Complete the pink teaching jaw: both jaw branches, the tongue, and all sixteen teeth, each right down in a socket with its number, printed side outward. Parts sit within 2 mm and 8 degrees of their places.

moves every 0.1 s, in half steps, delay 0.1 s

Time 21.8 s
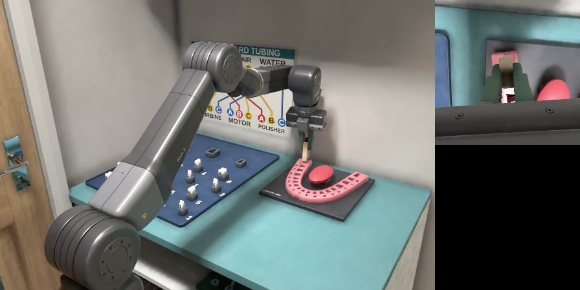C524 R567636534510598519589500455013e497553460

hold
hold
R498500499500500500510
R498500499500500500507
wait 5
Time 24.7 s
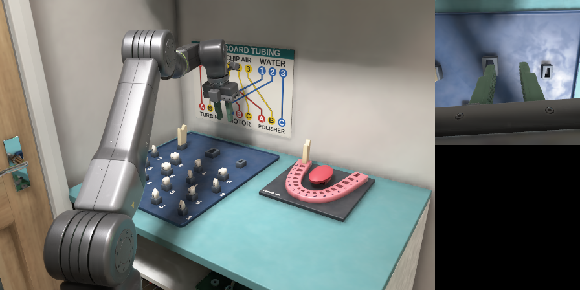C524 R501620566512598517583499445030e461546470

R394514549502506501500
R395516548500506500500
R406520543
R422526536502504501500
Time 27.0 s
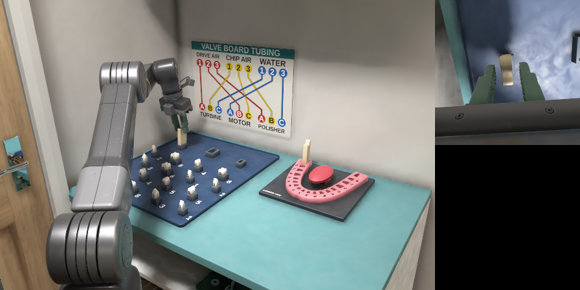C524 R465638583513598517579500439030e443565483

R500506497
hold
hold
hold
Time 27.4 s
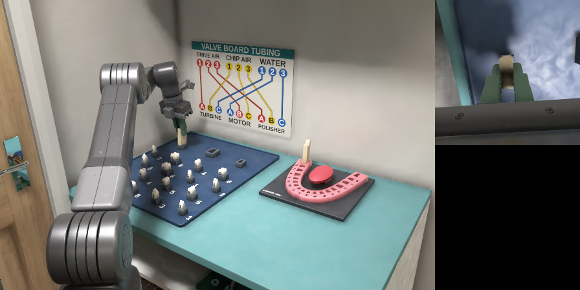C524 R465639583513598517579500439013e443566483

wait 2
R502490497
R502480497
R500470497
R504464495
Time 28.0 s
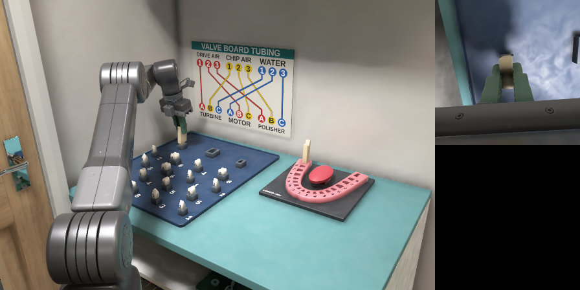C524 R465637583513598517579500439013e443565483

R523456483500502500500
R550450471
R577450456500502500500
R596456445500504500500
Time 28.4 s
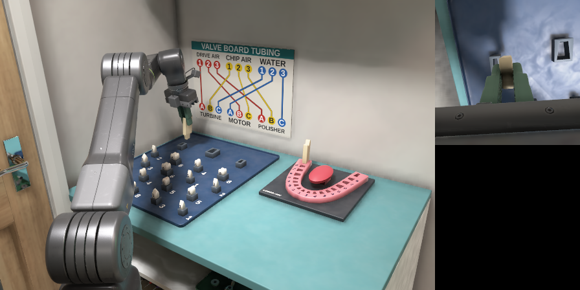C524 R476626578513598516579500438013e449556478

R605460439
R606464438500504500500
R609468438
R609470438500504500500
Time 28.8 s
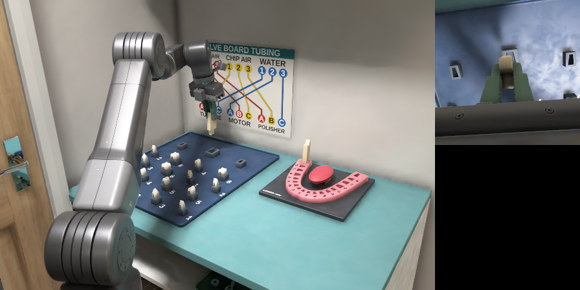C524 R496619566513598516577500436013e457547471

R609472438500504500500
R609474438498504499500
R609478438498504499500
R609480438500504500500
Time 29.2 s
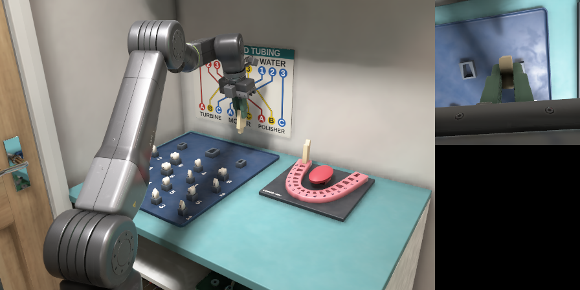C524 R521614553514598516575500434013e469540464

R609482438500504500500
R609486438500504500500
R610490439500504500500
R610492439500504500500
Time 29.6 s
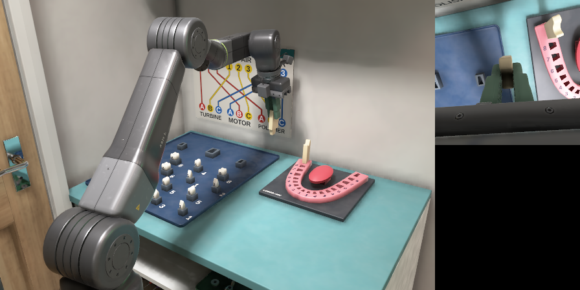C524 R548610538514598515573501432013e483539456

R609494438498504499500
R610496436500504497500
R609504438501504498500
R608512439500504500500
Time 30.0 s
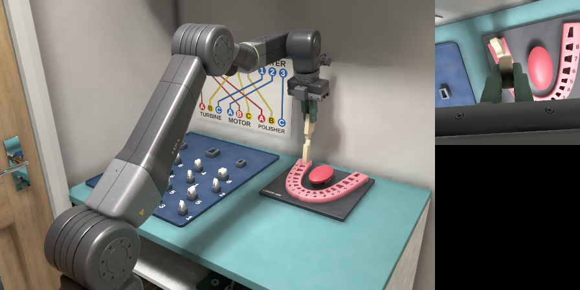C524 R570610525514598515571500430013e493542453

R606522441500504500500
R602534443500504500500
R583548451
R562560462500502497500
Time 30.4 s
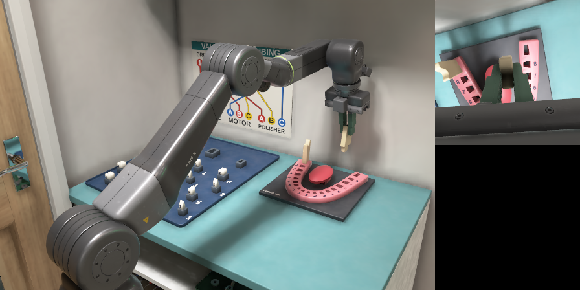C524 R594617513514598514569501428013e508552451

R534552478500502497500
R512536491
R500516497
hold
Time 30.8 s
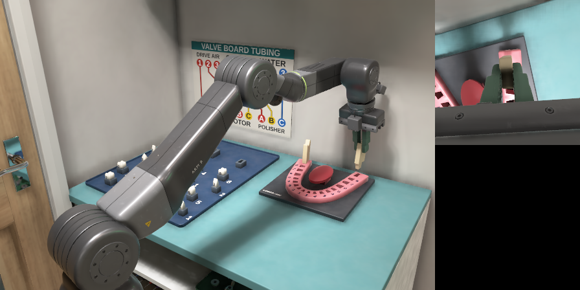C524 R601627509515598514569500427013e514559450

hold
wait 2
R494498501
hold
hold
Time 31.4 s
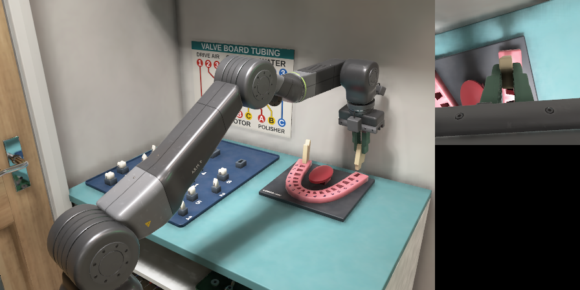C524 R600627509515598514569500427013e514558450

R497498500
hold
hold
R497508498
R497518498
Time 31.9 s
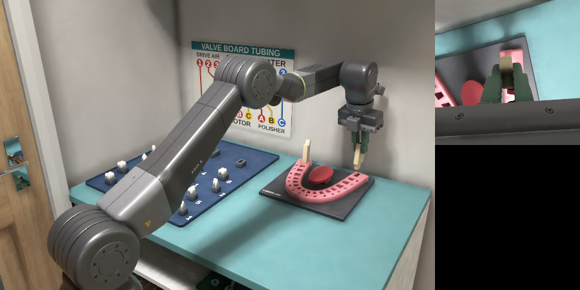C524 R600628509515598514569500427013e514558450

R497524498
R498522499
R498520499
R498520499
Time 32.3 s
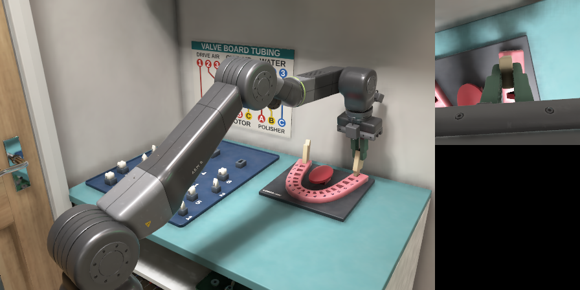C524 R600634509515598514569500427013e514560451

R498516499
R498512499
hold
R496500499
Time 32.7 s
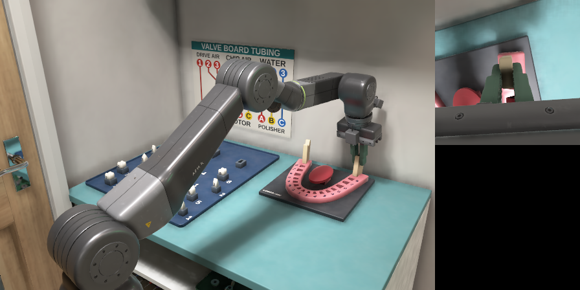C524 R600637509515598514569500427013e515560451

hold
hold
R497498498502500501510
R497498498502500501507
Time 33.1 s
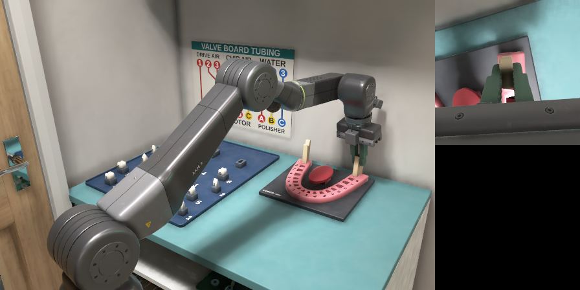C524 R600637509516598514569500427013e515560451

hold
hold
R497498500
hold
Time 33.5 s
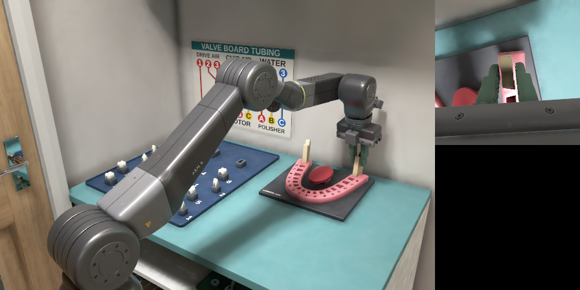C524 R600637509515598515569500427020e515560451

R498494499
R498484499
R498468499
R497450500
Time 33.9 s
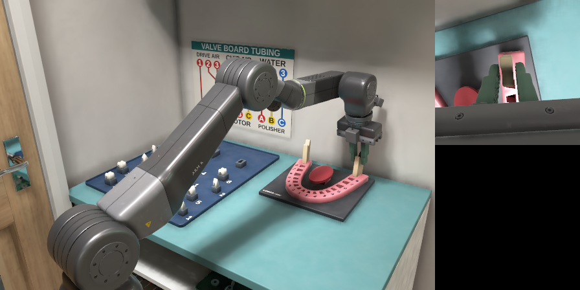C524 R600634509515598515569500427020e514559450

R482444501499494502500
R453454502497484500500
R424466504497470500512
R395478508496460502500
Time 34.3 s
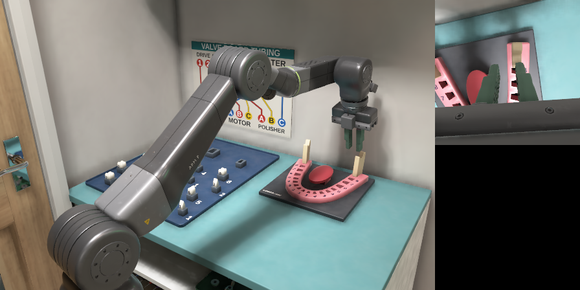C524 R593625510513598515575500434020e511554449

R380488508495454504500
R378496507494452505500
R378498507495452504500
R378502507495452504500
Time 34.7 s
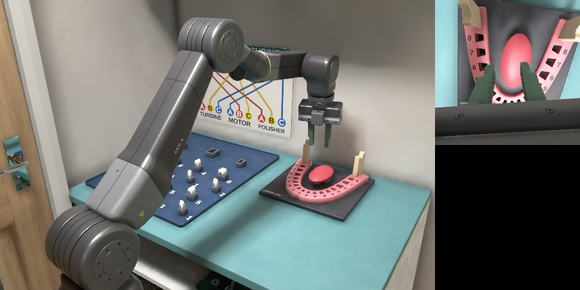C524 R568623511506599515593500464032e497539446

R380504506493452502500
R381508507494454501500
R380508506494454501500
R380508506494452501500
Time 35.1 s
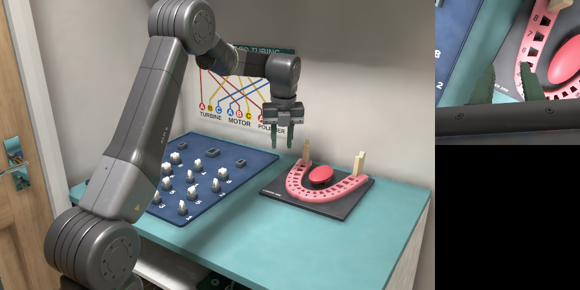C524 R537625514500599511600500504032e481528444

R381512507494452501500
R382514505493454499500
R382516505494454498500
R384518506494452498500
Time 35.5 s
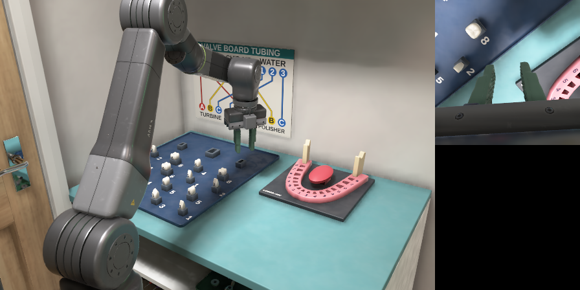C524 R511628515498600506592500540032e468523444

R385520505496454499500
R385524505496454499500
R394528504497456498500
R408532505497462498500
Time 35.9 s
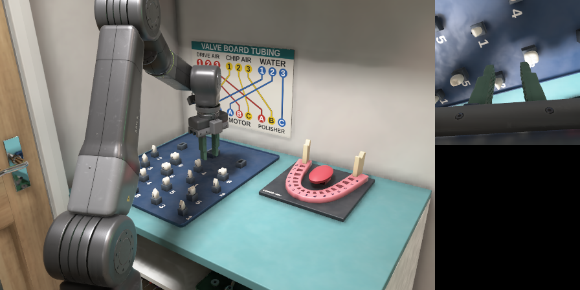C524 R486634517499600501572500570032e457522446

R435530503497474498500
R462526501498486499500
R484518498500492500500
R497506498
